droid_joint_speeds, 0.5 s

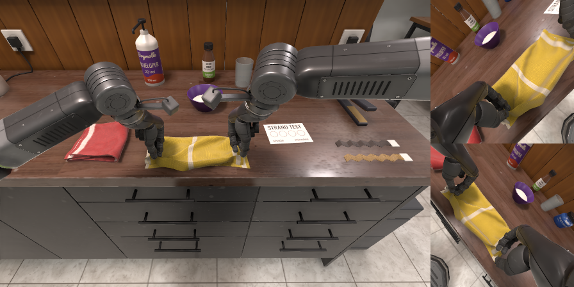R joints 122 29 -110 105 91 -65 59, 473 -63 972, -23 -7 -97, 93 29 -24, 11, tips 15 34 124, 24 59 126, 6 60 126, -10 40 66, -22 39 59. L joints 82 42 -67 106 67 -92 48, 495 160 935, -25 5 -97, -95 17 25, 0, tips 15 -41 124, 25 -49 125, 7 -48 126, -10 -43 56, -22 -41 51. Torso joints 241. Base. Head 0 39. Camera 123 1 1333, 72 0 -70, 0 -100 0

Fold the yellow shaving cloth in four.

[0.03, 0.07, -0.01, 0.17, -0.20, 0.09, 0.14, 0.88, 0.000, 0.000, 0.000, 0.000, 0.000, 0.000, 0.000, 0.000, 0.000, 0.000, 0.000, 0.000, 0.000, 0.000, 0.000, -0.05, 0.07, 0.01, 0.13, -0.13, 0.11, 0.06, 1.00, 0.000, 0.000, 0.000, 0.000, 0.000, 0.000, 0.000, 0.000, 0.000, 0.000, 0.000, 0.000, 0.000, 0.000, 0.000, 0.000, 0.000, 0.000, 0.000, 0.00, 0.00]
